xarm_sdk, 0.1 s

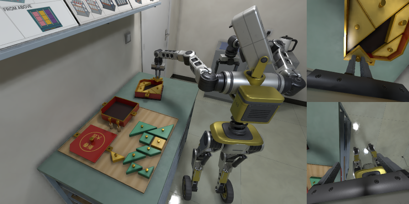R 274 52 1153, 0 0 -100, 0 -100 0, 110. L 524 505 963, 0 0 -100, 21 98 0, 14. Base. Camera -727 479 1664, 78 4 -62, 6 -100 2
right.set_servo_cartesian([274.4, 52.1, 1153.1, -180.0, 0.0, 0.0])
right.set_gripper_position(850)
left.set_servo_cartesian([524.2, 505.1, 963.0, -179.9, 0.2, 167.6])
left.set_gripper_position(112)
base.move(0.0, 0.0, 0.0)

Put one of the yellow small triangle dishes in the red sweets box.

right.set_servo_cartesian([274.4, 52.2, 1153.1, -180.0, 0.0, 0.0])
left.set_servo_cartesian([525.1, 506.9, 960.9, -180.0, -0.3, 167.6])
left.set_gripper_position(0)
